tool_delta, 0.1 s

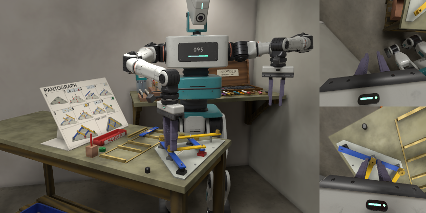R 34 374 1000, 1 100 0, -45 0 89, 34. L 522 268 1242, 0 100 0, -94 0 33, 31. Base. Camera 435, 0 22 98, 100 2 0

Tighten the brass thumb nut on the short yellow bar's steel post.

R500500500501501450500 B500500500
